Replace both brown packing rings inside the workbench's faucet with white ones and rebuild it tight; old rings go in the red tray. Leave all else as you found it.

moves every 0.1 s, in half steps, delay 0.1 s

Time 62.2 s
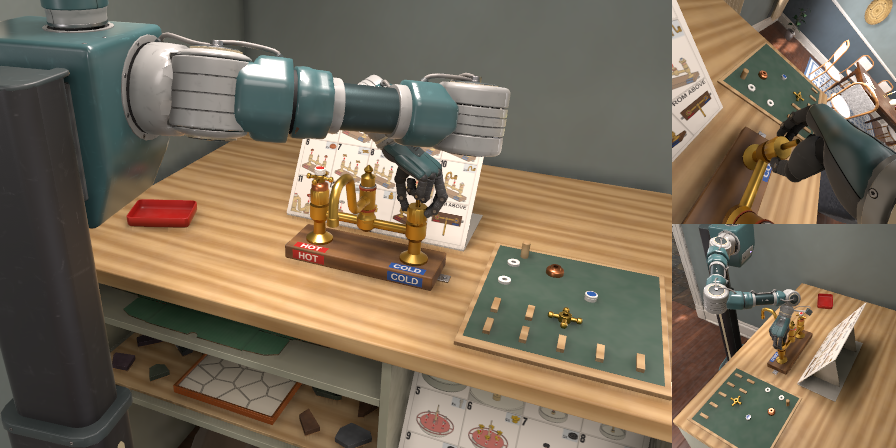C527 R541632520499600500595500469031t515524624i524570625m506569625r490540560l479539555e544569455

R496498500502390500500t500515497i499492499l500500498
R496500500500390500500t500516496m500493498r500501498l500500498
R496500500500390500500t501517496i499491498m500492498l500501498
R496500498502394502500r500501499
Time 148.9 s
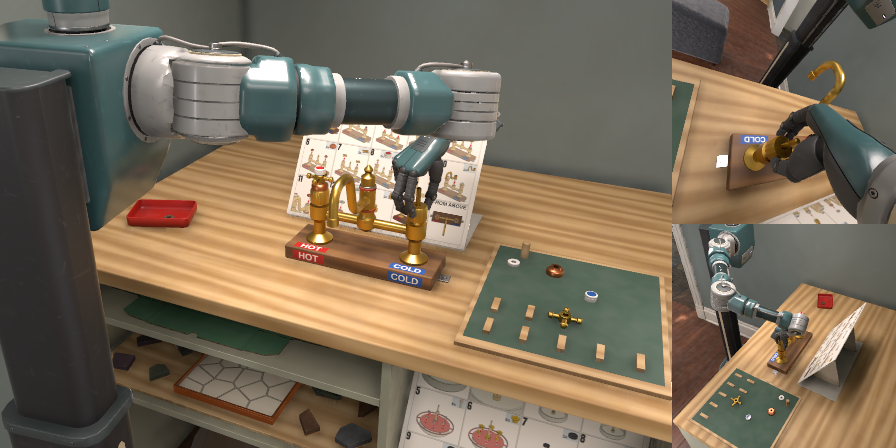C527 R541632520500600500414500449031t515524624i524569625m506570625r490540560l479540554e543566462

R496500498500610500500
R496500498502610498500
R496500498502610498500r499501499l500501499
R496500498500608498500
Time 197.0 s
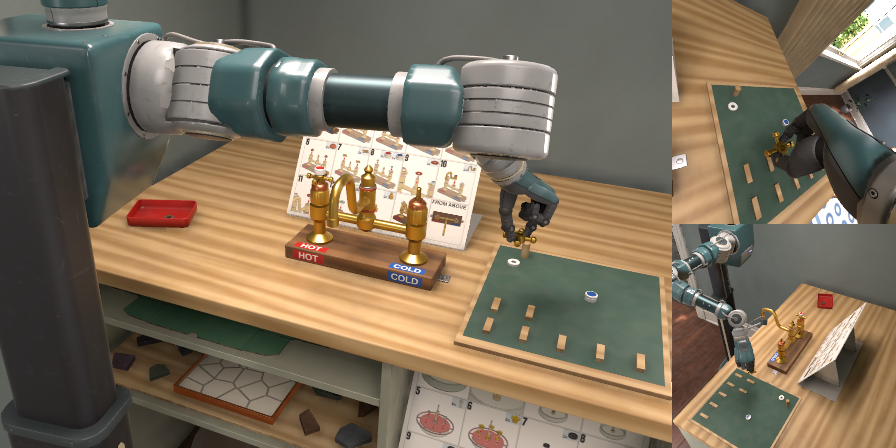C527 R580629493500600501593499537007t515532624i515563625m506545563r490543556l478542551e542552406

R418452558
R416456558
R413458559
R413464559
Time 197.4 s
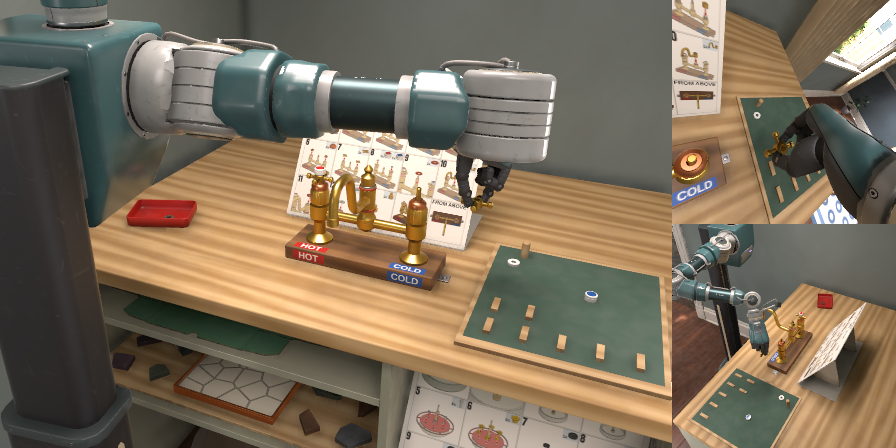C527 R560618507500600501593500537007t515532624i515563625m506545563r490543556l478542551e545557417

R413470559
R426486551
R446504537e504514555
R468516517e501506532
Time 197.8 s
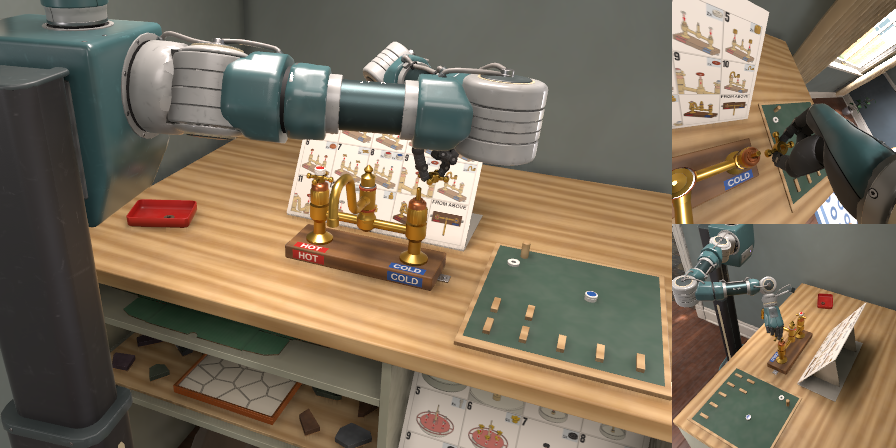C527 R545613518500600501593500537007t515532624i515563625m506545563r490543556l478542551e547561429

R487516505e501500508
R496512498
hold
hold
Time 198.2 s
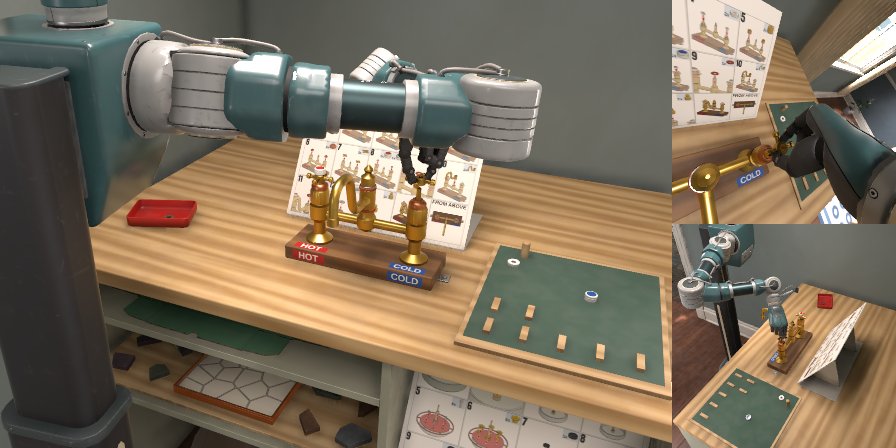C527 R541617520500600501593500537007t515532624i515563625m506545563r490543556l478542551e547561433

hold
R496498500
R496498502
R496500502
R496502500
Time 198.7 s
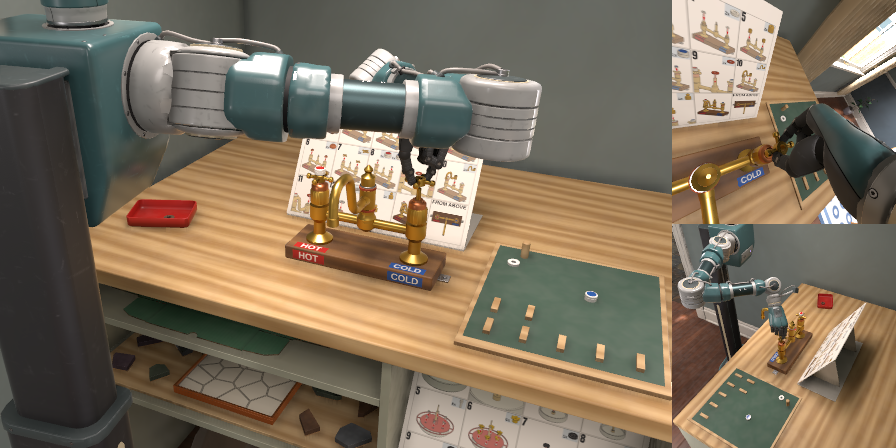C527 R541617521500600501593500537007t515532624i515563625m506545563r490543556l478542551e547562434

R496504498
hold
R496502498
R498502500
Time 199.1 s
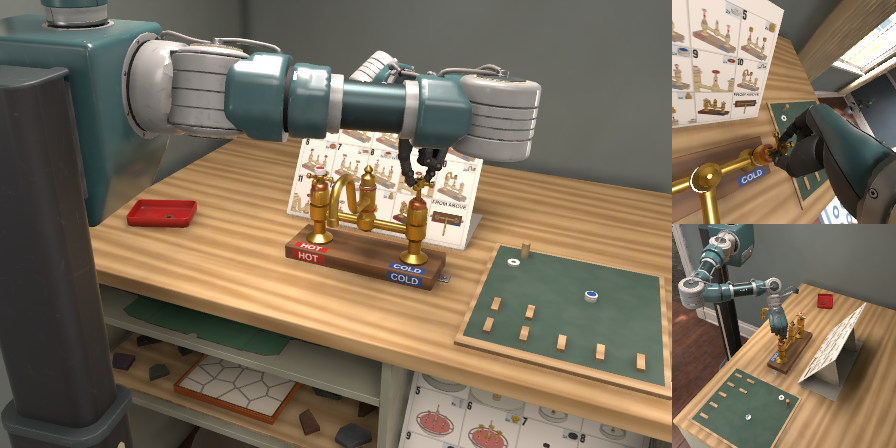C527 R541618521500600501593500537007t515532624i515563625m506545563r490543556l478542551e547562434

R498504500
R496506500
R496508498
R498510498
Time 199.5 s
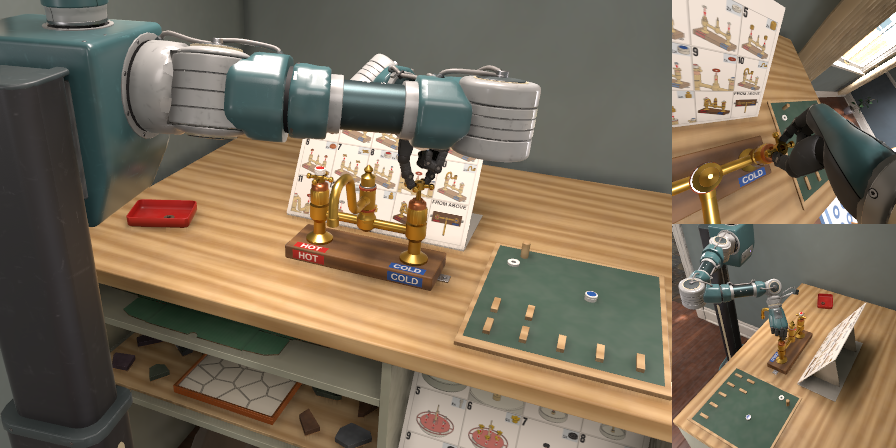C527 R541620521500600501593500537007t515532624i515563625m506545563r490543556l478542551e547562434

R498510498
R496508500
R496508500
R496508500
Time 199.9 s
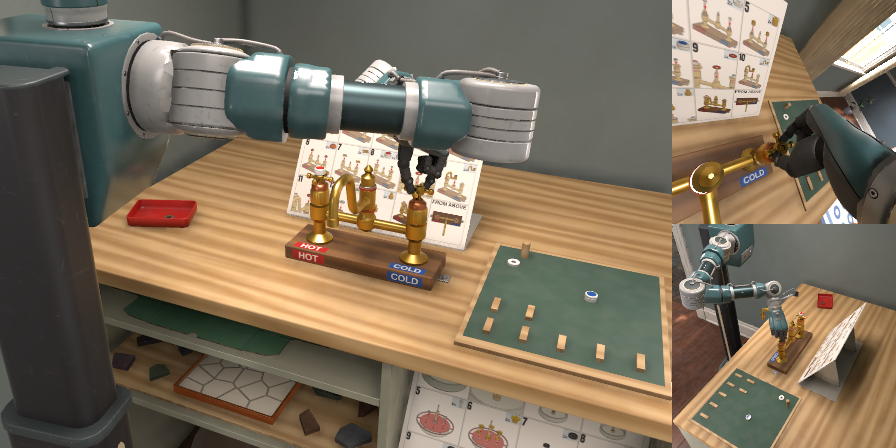C527 R541622521500600501593500537007t515532624i515563625m506545563r490543556l478542551e547563434

R496508500
R498506498
R498504498
R498502500
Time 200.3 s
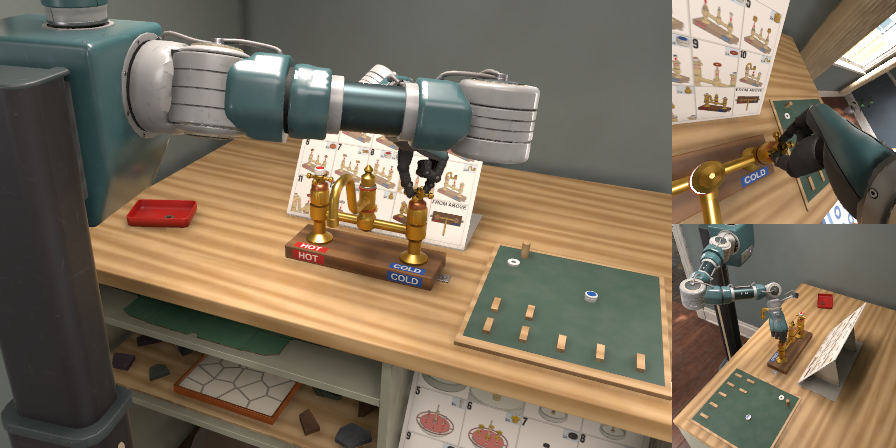C527 R541624521500600501593500537007t515532624i515563625m506545563r490543556l478542551e547563434

R496502500
hold
hold
hold
Rt500506499i501495499
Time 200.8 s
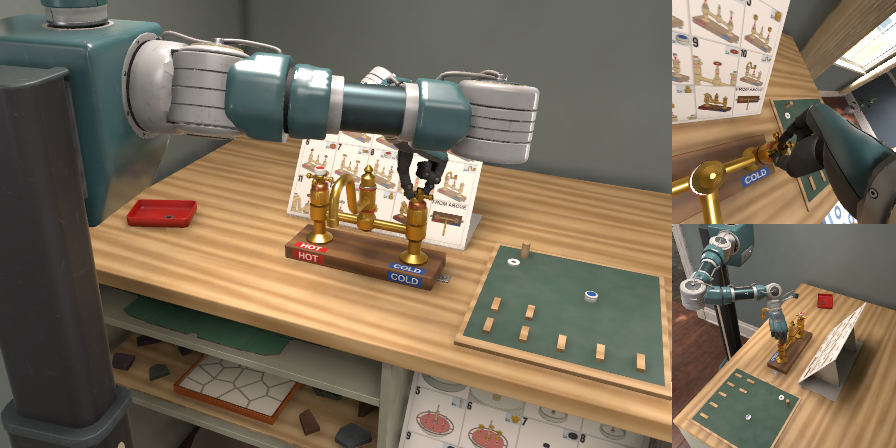C527 R541624521500600501593500537007t515532624i515563625m506545563r490543556l478542551e547563434

Rt500501500i500499500
Rt500499500i500501500
Rt500498500i500501500
Rt500498500i500502500
Rt501497500i500502500
Rt501497500i500503500
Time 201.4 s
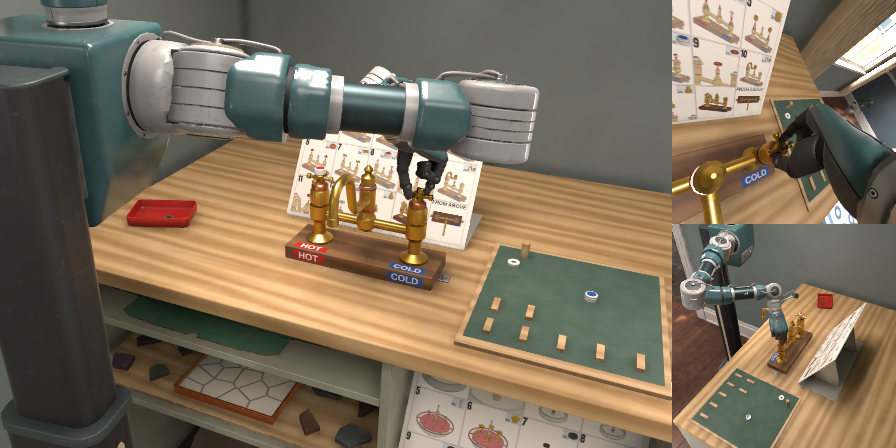C527 R541624521500600501593500537012t515529625i515566625m506545563r490543556l478542551e547563435

Rt500496500m500499503r500499502l501499502
Rt500497500m500500506r500500504l500499503
R498498498i500501500m500500506r500499504l501497504
R498492498m500500504r500497504l500499505
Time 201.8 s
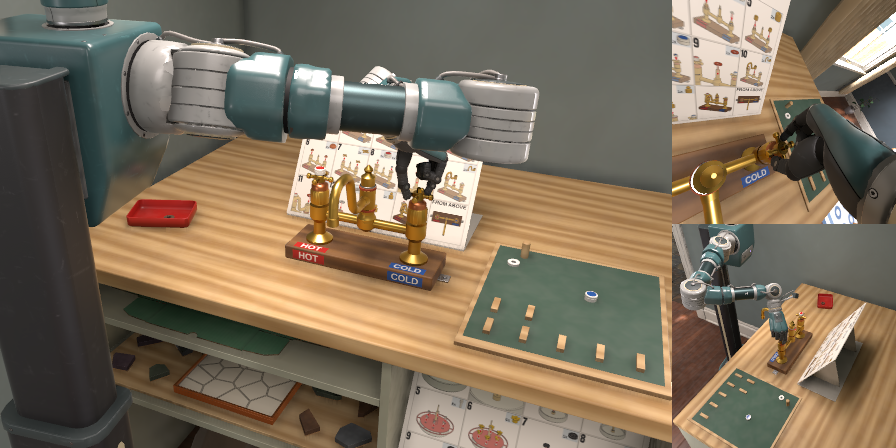C527 R541624521500600501593500537016t515525625i515568625m506544567r490542559l478540553e547563435

R498476498m500500502r500498504
R496462498m500500502r500498504l500501503
R496456500m500500502r500500502
R498464500m500500502r500500502l501500501
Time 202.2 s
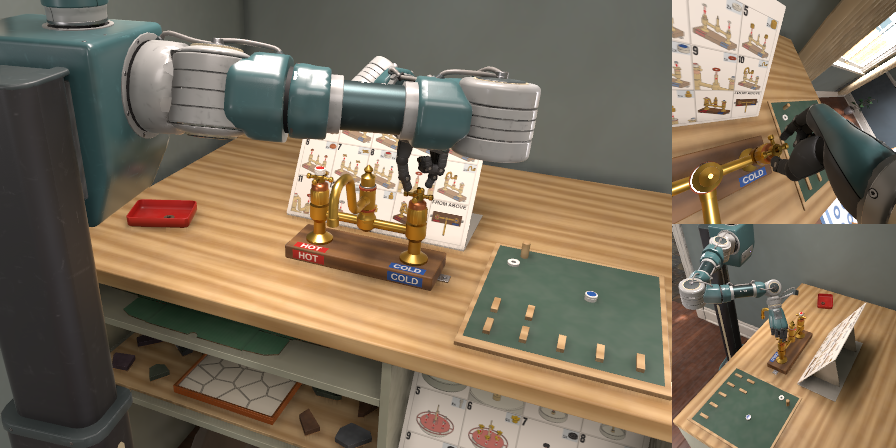C527 R541617521500600501593500537017t515525625i515569625m506544571r490540564l478540558e547562434

R498480500m500500502
Rm500500502r500500502l500499501
hold
Rm500500502
Ri500501500
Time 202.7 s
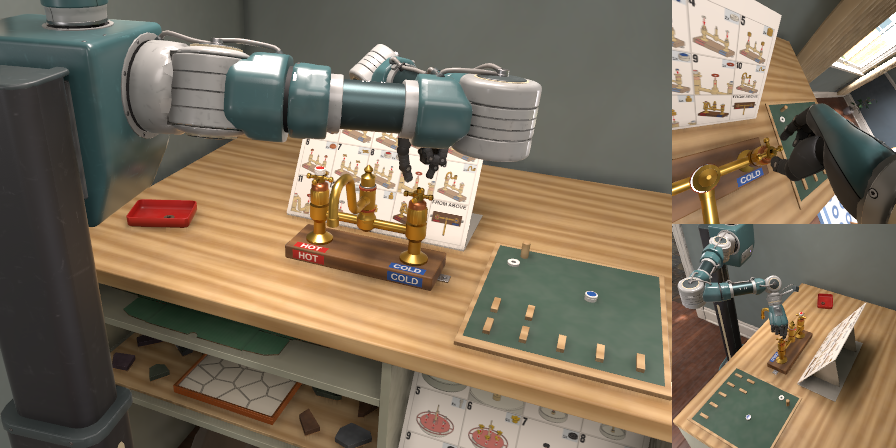C527 R541615521500600501593500537016t515525625i515569625m507544574r490540566l478539560e547562434

Rt500493501i500509502m499500509
Rt500481502i501519502m498506527
Rt500470500i505529500m498533545
Rt500471497i507526497m498554539
R496498498i507517497m501553522
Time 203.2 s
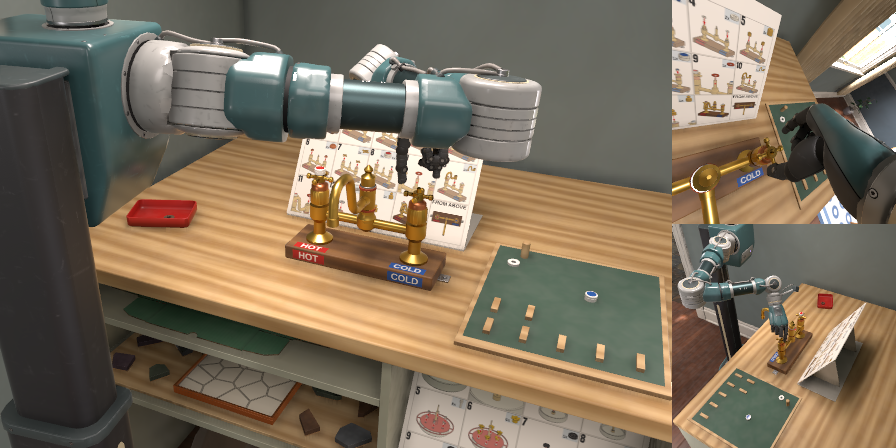C527 R541615521500600501593500537062t515501626i518595627m503561614r490540566l478539560e547562434

Rt500491498m503530504
Rm502514500
hold
hold
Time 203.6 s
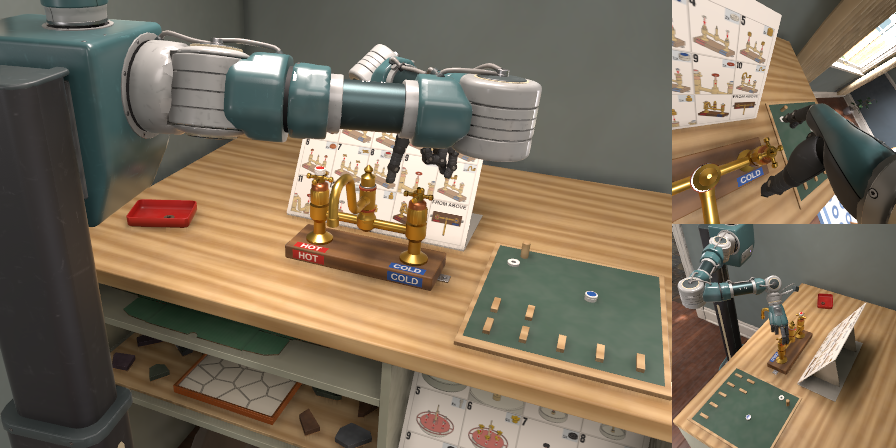C527 R541615521500600501593500537096t515488623i523604625m506605625r490540566l478539560e547562434

hold
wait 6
R517490492t500508502i500496501m500496500
R540484484t500514502i500491501m500490500
R565494475t500515501i500490500m500488500
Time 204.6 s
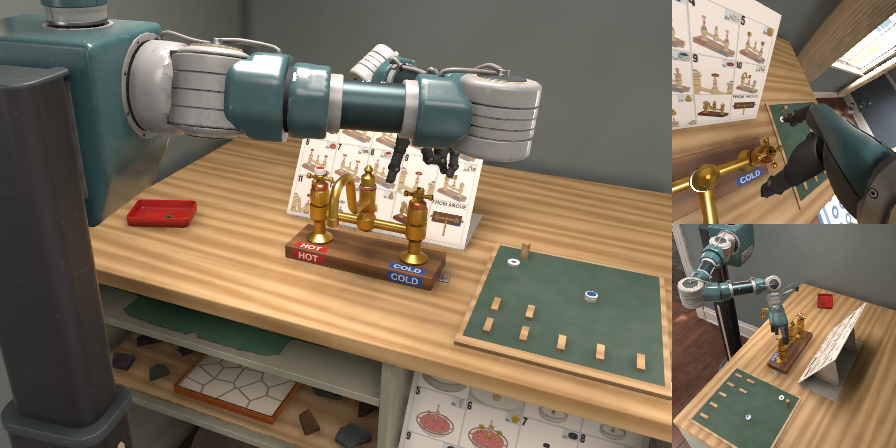C527 R544614520500600501593500537095t515492624i523600626m506604625r490540566l478539560e547560431

R584512469t500511500m500488500
R594524466t500508500i500498498m500488500
R594528466500500498500t500511500i500495499m500488500
R592532465t500511500i500489500m500488500
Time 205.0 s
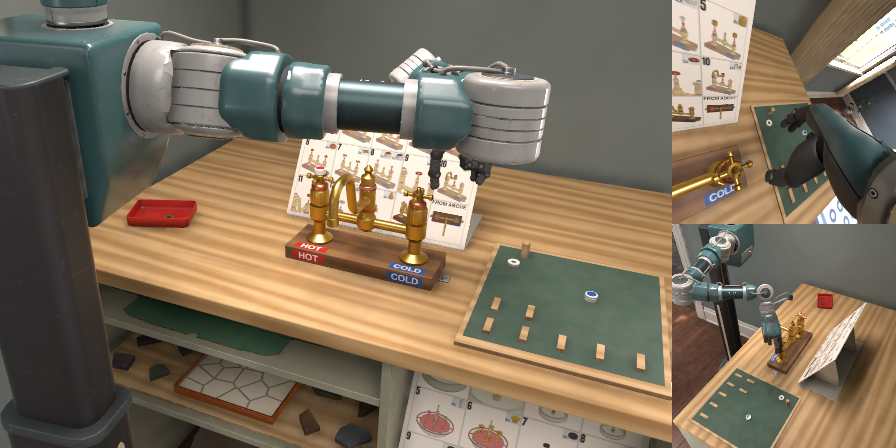C527 R562617514499600500593500537068t515507625i523592626m506588625r490540566l478539560e546558421

R590534465t500509500i500489500m501488500
R590536465t500509500i500489500m501488500
R590538467t500508500i500489500m500495500
R588540467t500502500i500495500m500496500
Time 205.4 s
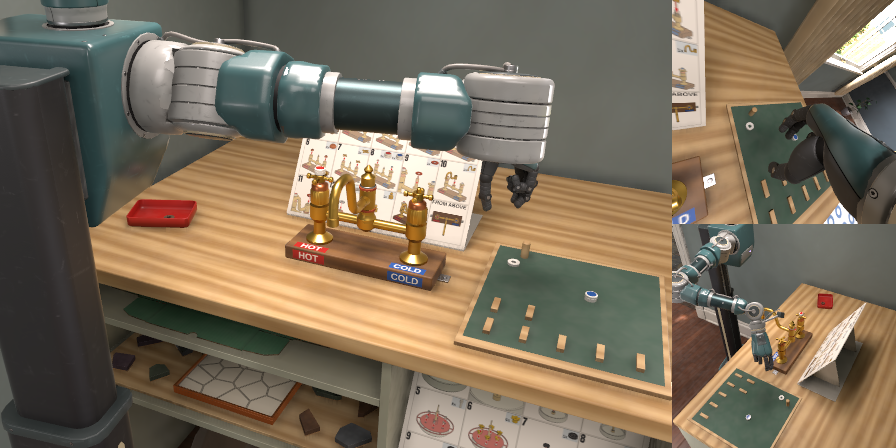C527 R582625507500600500593500537041t515519625i523578626m507573625r490540566l478539560e545557417

R588542467t500503500i500494500
R586544469t500504499i500498499m500496499r500501499
R586548469t500502500i500497500m500499500
R584552469
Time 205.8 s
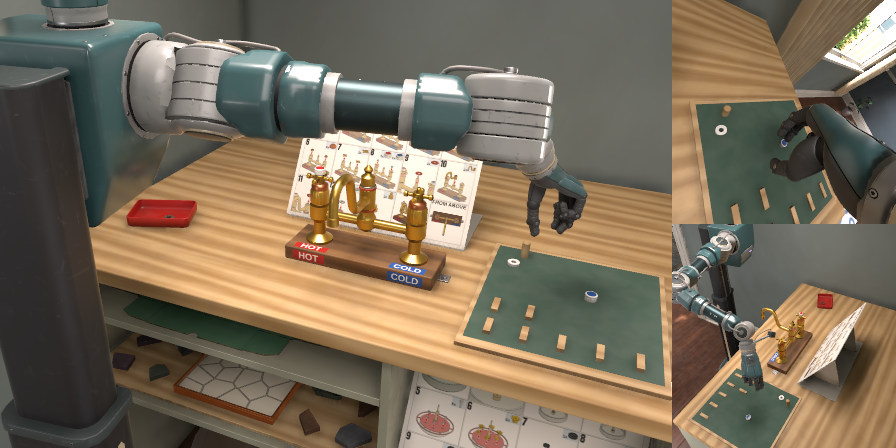C527 R602634500500600500593500537031t515524624i523571625m506570625r490540566l478539560e546559420

R580554470t500499500r500500501
R565558475
R550560481e503530549
R525554491
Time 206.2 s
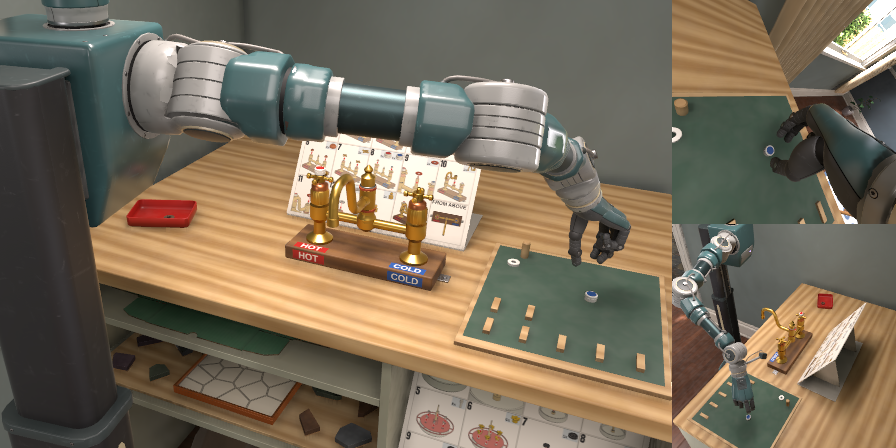C527 R617645495500600500593500537032t515524625i523570626m507570625r490540566l478539560e546563425

R506540499500500498500
R494532497
R494520497
R494508497
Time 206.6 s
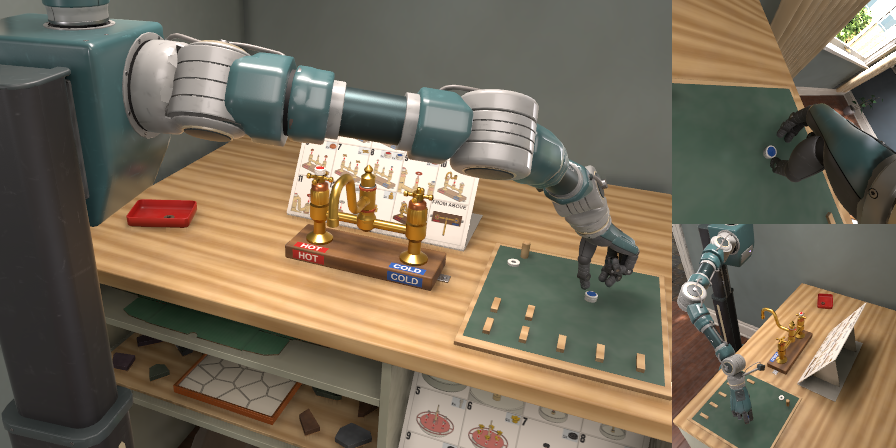C527 R621655494500600500593500537032t515523624i523570626m507570625r490540566l478539560e546567431

hold
R494498501
hold
hold
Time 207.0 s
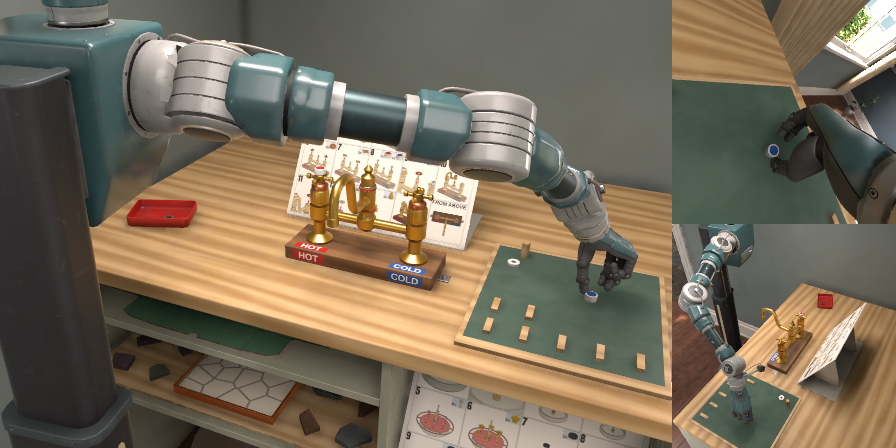C527 R621657494501600500593499537032t515523624i523570626m507570625r490540566l478539560e546568432

hold
hold
R494496499
hold
R494496497
R494498497
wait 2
R494502499
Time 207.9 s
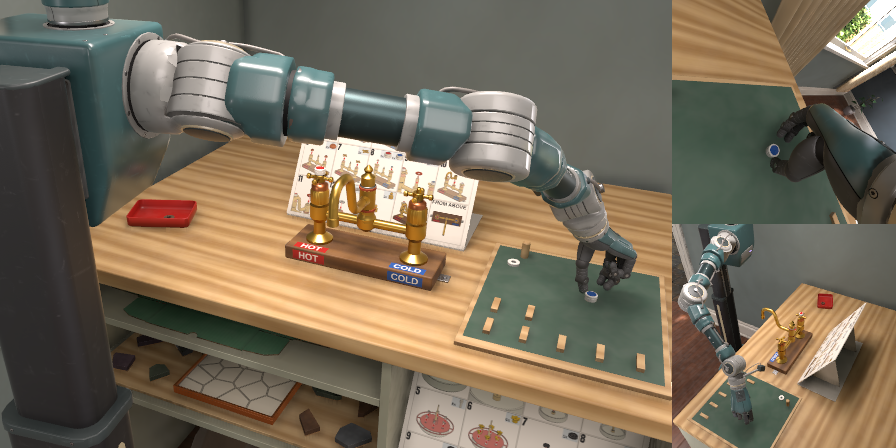C527 R621656494501600500593499537032t515523624i523570626m507570625r490540566l478539560e546568432

R494506499
R494506499
R494506497
R494506497
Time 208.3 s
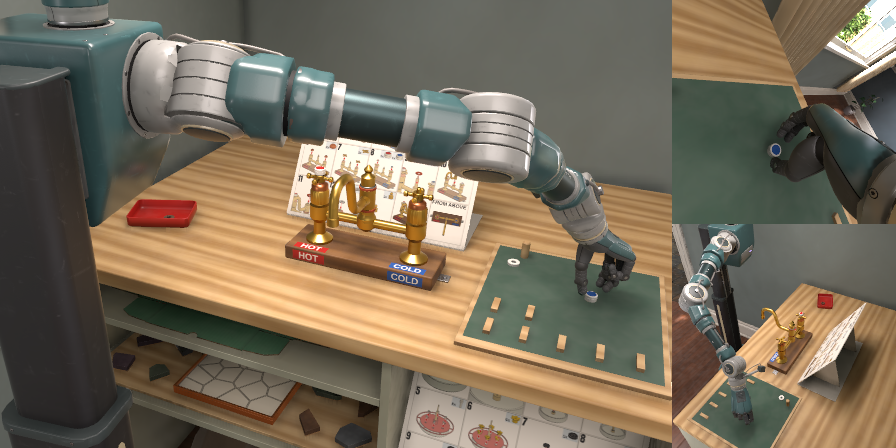C527 R620658494500600500593499537032t515523624i523570626m507570625r490540566l478539560e546568432

R496508498
R496508500
R496506498
R494506497
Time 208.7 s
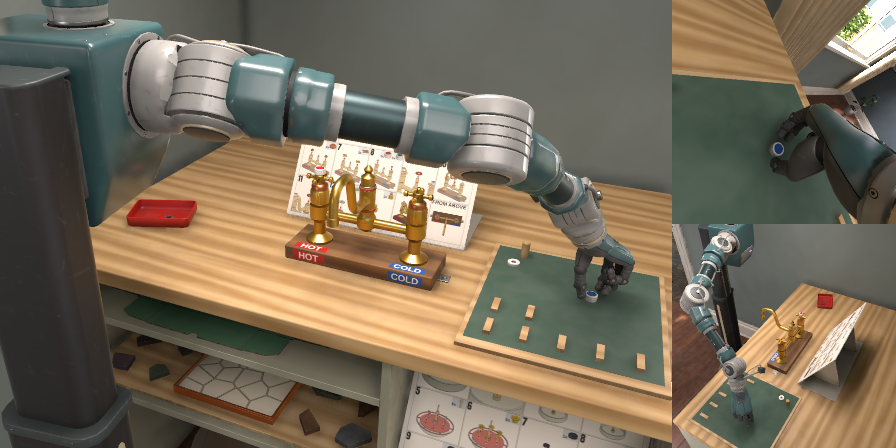C527 R621660494500600500593499537032t515523624i523570626m507570625r490540566l478539560e546570434

R494506497
R494504499
R496502500
R494504499
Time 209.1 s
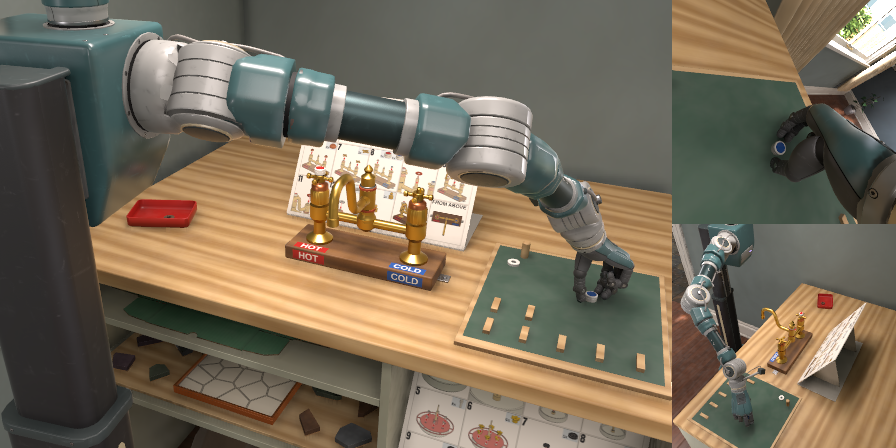C527 R621661494501600500593499537032t515523624i523570626m507570625r490540566l478539560e546570434

R494504499
R494498497i501501500
hold
R496498500
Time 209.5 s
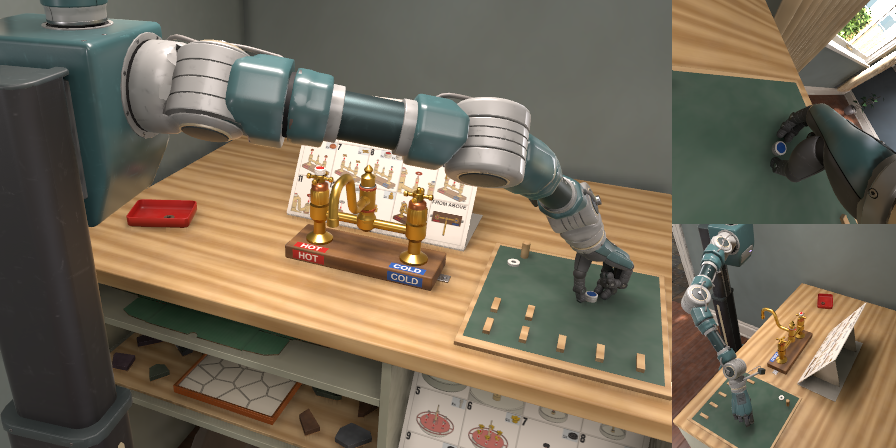C527 R620662494501600500593499537032t515524624i524570626m507570625r490540566l478539560e546571434

hold
hold
hold
Rt500505500i500495500m500495500
hold
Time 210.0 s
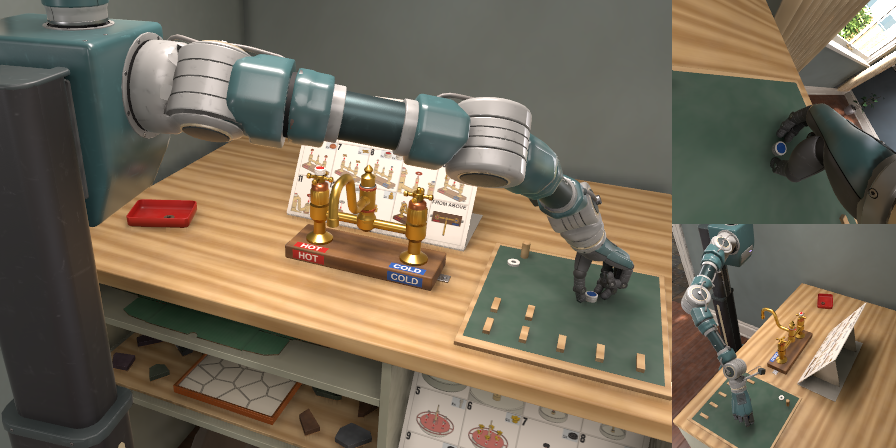C527 R621662494501600500593499537030t515524624i524570626m507569625r490540566l478539560e546571434

R494498497t500505500i500494500m500495500
Rt500505500i500494500m500495500
Ri500494500m500495500
Rt500504500i500494500m500494500
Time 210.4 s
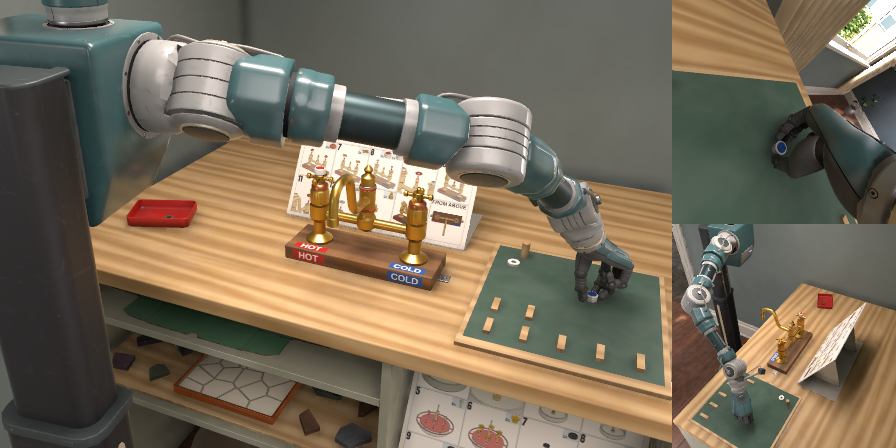C527 R620661494501600500593499537018t515530625i524563626m507563626r490540566l478539560e546570434

Rt500499500m500499500
Rt501508497i499496498m500497498r500500499l501500499
Rt502517494i498493497m499494496r500500497l501501497
Rt502524492i498491496m499490495
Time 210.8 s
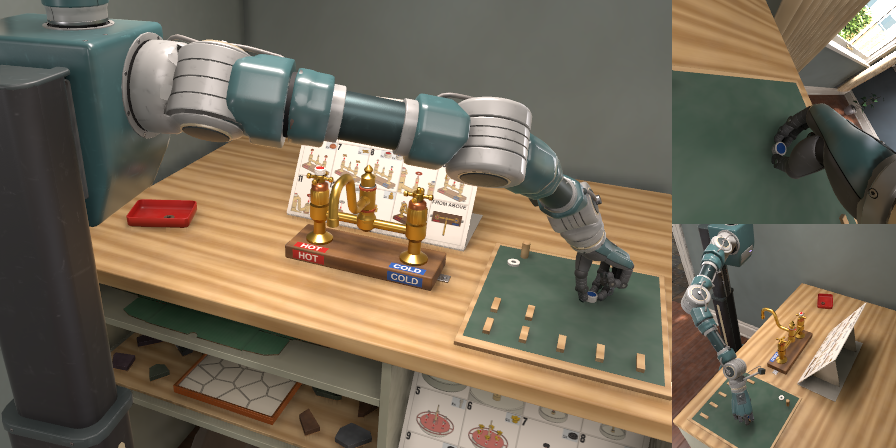C527 R620662494501600500593499537015t515531624i524560625m506561625r490540565l479539558e546570434

Rt502521493r500500497l501500497
Ri498490496r500500497l500500498
R494494497l500500498
R494486499r500500497l500500498
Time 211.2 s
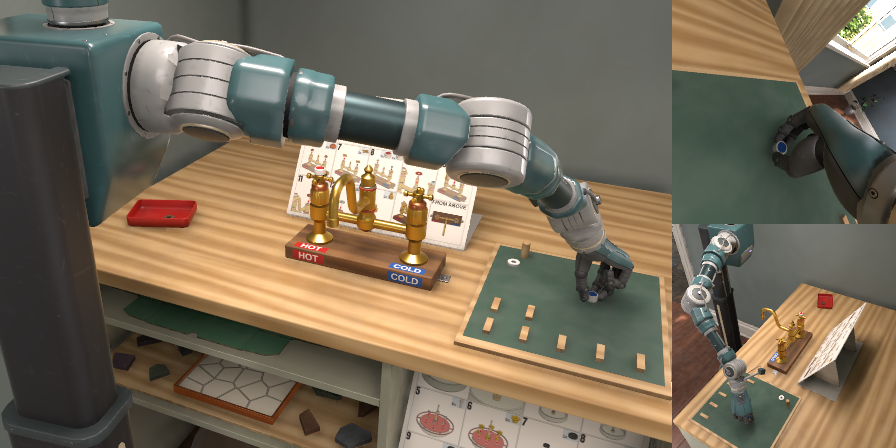C527 R620661494501600500593499537014t515532624i524560625m506561625r490540561l479540555e546570434

R496476500
R496468500r500500497l500501498
R496460498
R494454497
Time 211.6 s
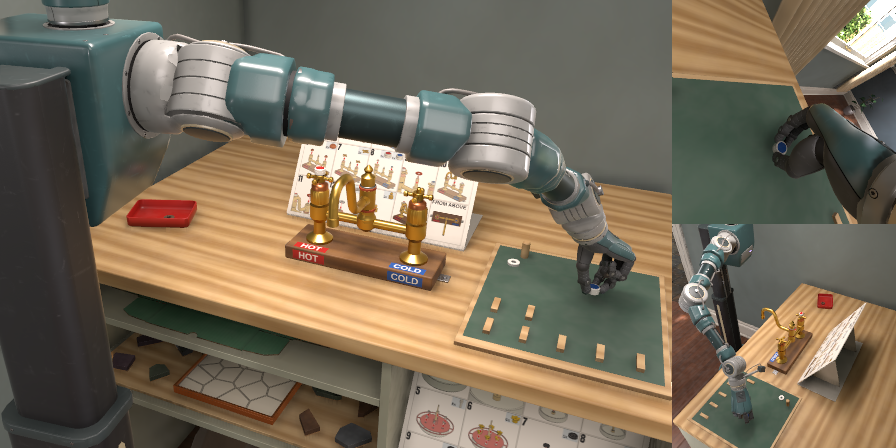C527 R620655494501600500593499537014t515532624i524560625m506561625r491540558l479540553e546567431

R486446503r499501498l500501498
R465438510
R442434518
R423436522r500502499
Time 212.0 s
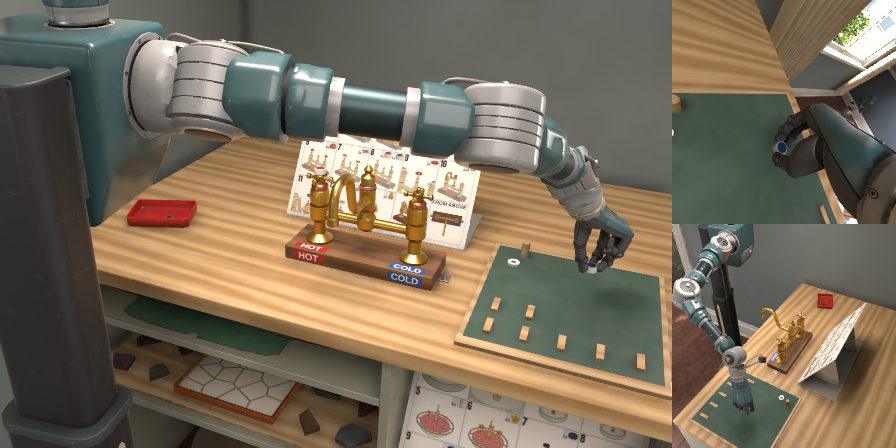C527 R614643496501600500593499537014t515532624i524560625m506561625r490541557l478541551e546561424

R415440525
R411446529
R408450531
R406452530
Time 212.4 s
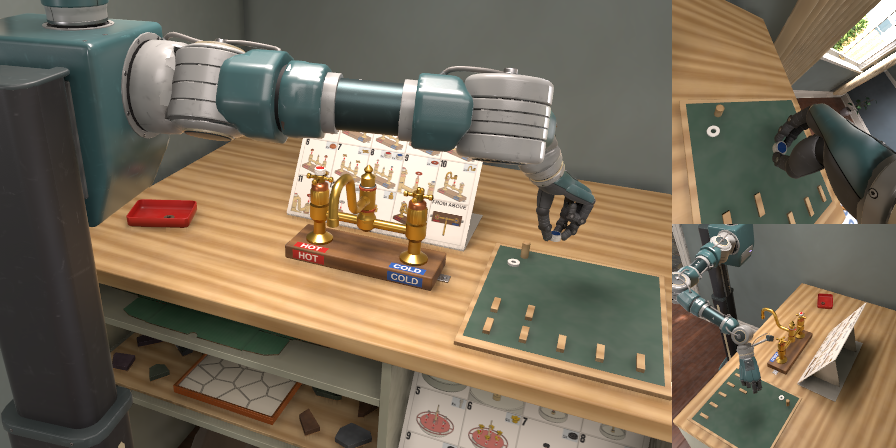C527 R598633501501600500593499537014t515532624i524560625m506561625r490543556l478541551e545558419

R407452528
R406456530
R404460530
R404460532
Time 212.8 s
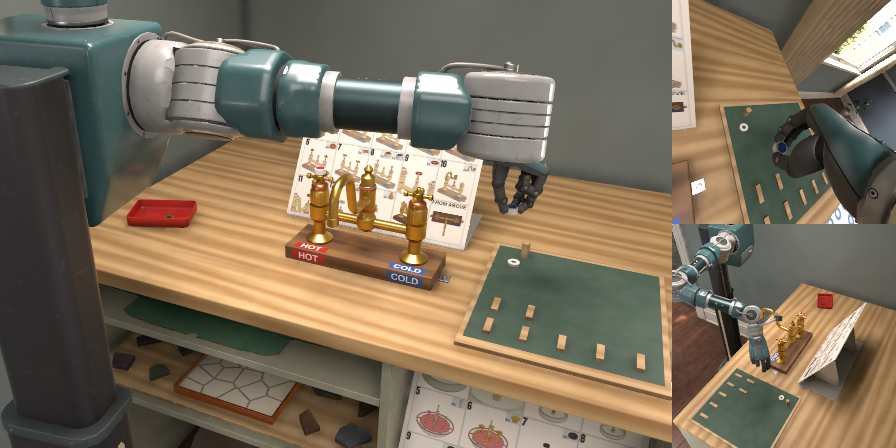C527 R579623508501600501593499537013t515532624i524560625m506561625r490543556l478541551e545556417

R404462532
R402464532
R400468532
R402474532498500500500
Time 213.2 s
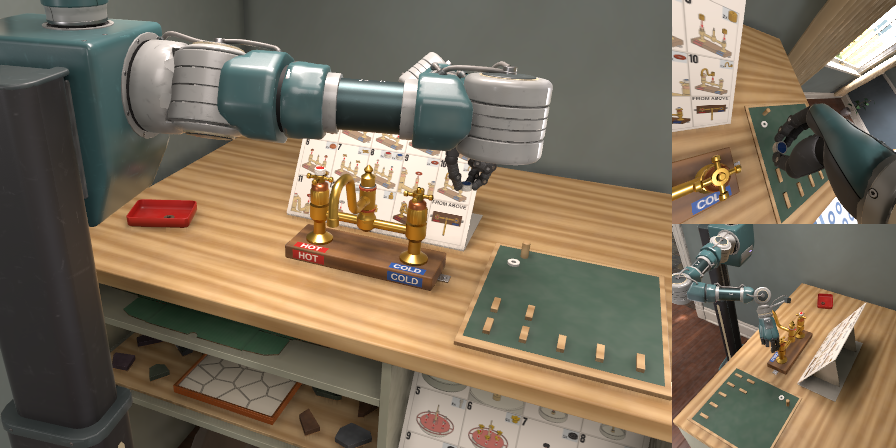C527 R556614515501600501593499537013t515532624i524560625m506561625r490543556l478541551e546559424

R411486529e507514551
R429504521e504508543
R456514514t501520493
R479518504
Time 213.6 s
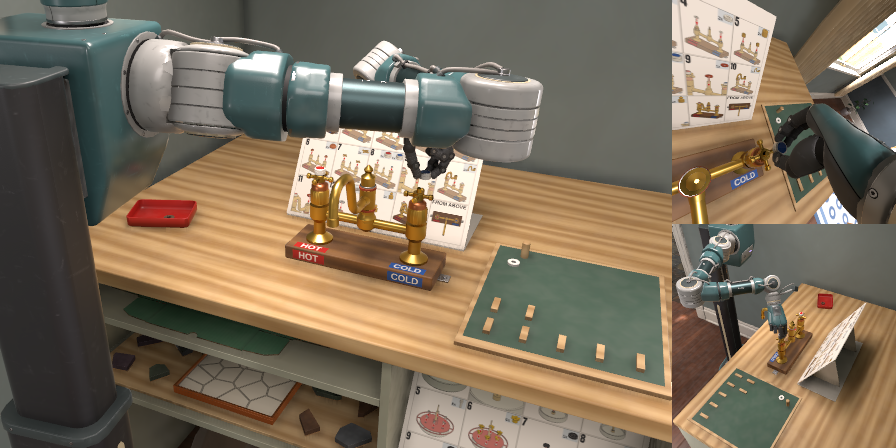C527 R542614520501600500593499537013t515532624i524560625m506561625r490543556l478541551e547561432

R492514499
hold
hold
hold
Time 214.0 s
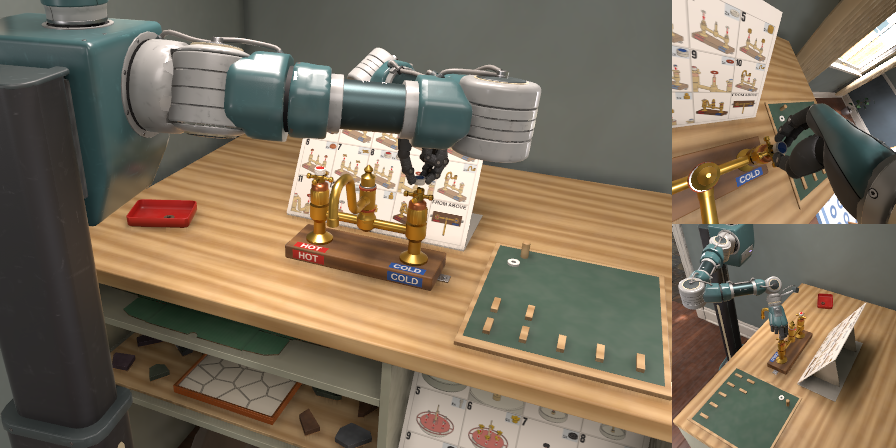C527 R541616521501600500593499537013t514532624i524560625m506561625r490543556l478541551e547562434

hold
R498500498
R500500498
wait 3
R496500500
R494500499
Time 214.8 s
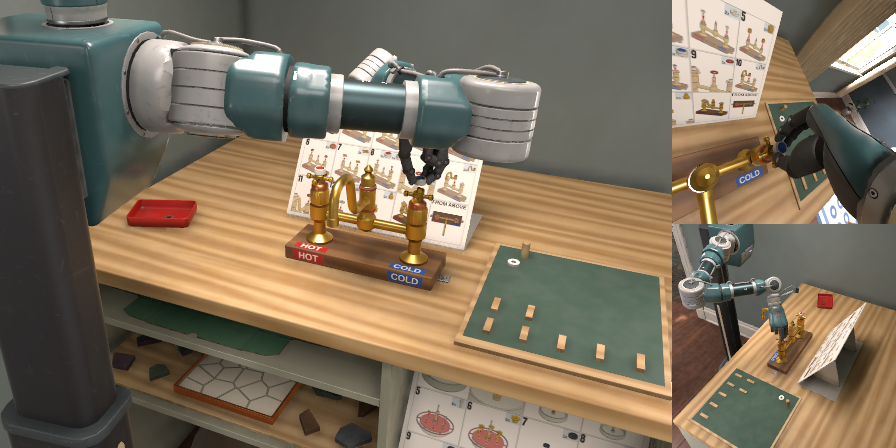C527 R541617521501600500593499537013t514532624i524560625m506561625r490543556l478541551e547562434

R494500499
R496502500
hold
R496504498
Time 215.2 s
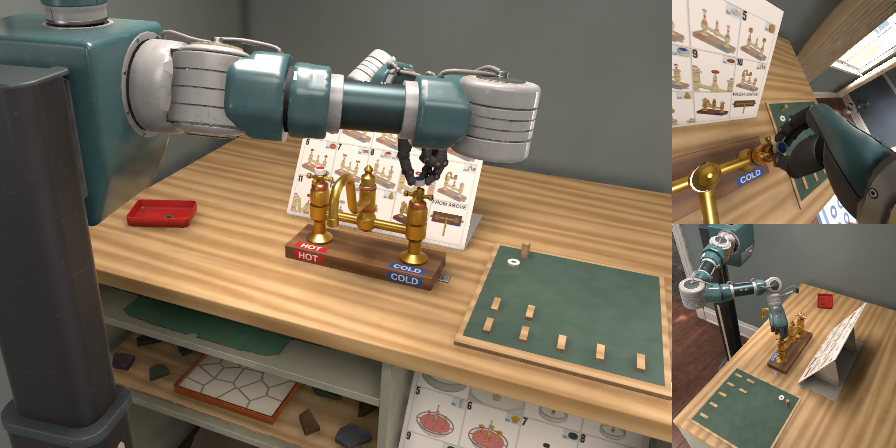C527 R541617521501600500593500537013t514532624i524560625m506561625r490543556l478541551e547562434

hold
R496502498
R498502500
R498504500
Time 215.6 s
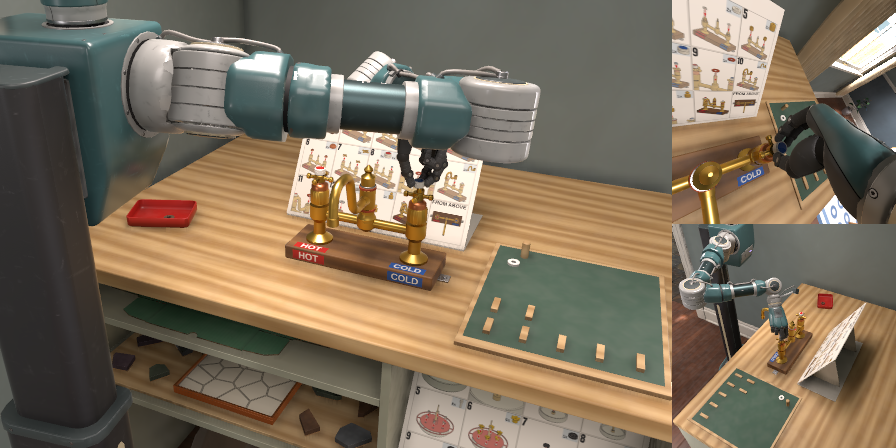C527 R541618521501600500593499537013t514532624i524560625m506561625r490543556l478541551e547562434

hold
R496502498
R496502498
R498504498
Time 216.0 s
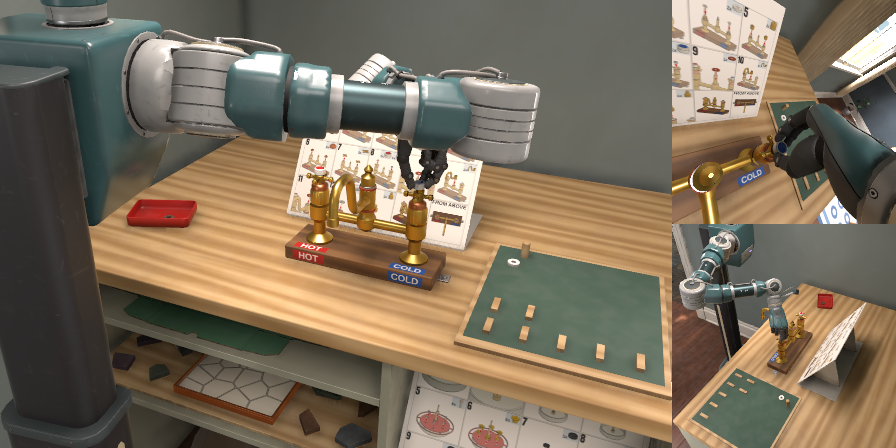C527 R541619521501600500593499537013t514532624i524560625m506561625r490543556l478541551e547563434

hold
hold
hold
Rt503520493
R496502498
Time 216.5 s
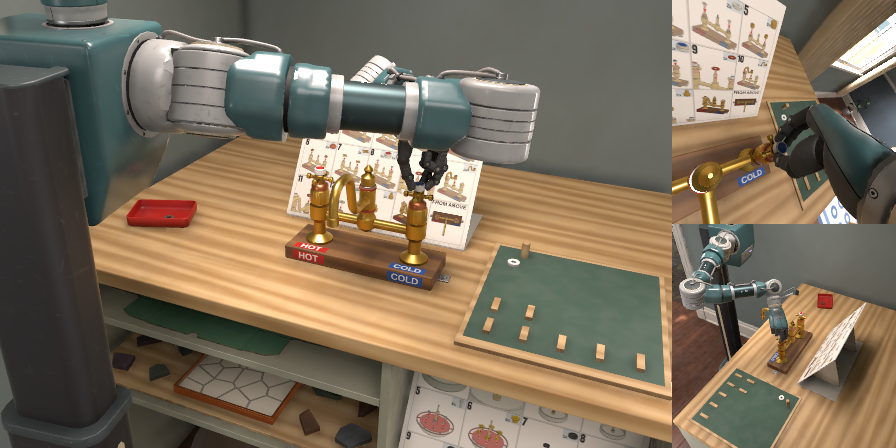C527 R541620521501600500593499537013t514532624i524559625m506561625r490543556l478541551e547563434

R496508500
R496510500
R496512500
hold
